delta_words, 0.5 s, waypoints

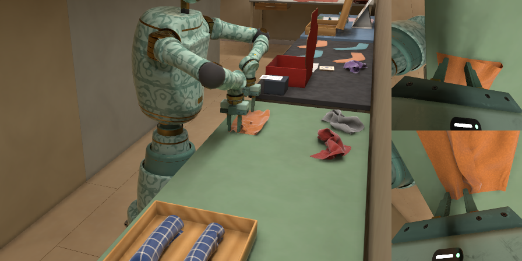R 160 698 1738, 1 100 1, 94 -1 -34, 30. L 244 698 1992, 1 100 -1, 93 -1 -37, 39. Base. Camera 1512, 0 38 93, 100 0 0

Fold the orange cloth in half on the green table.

R right 3 down 2 near 2 tipaway 0 close 8 L right 4 down 2 near 1 tipaway 0 close 12 B500500500
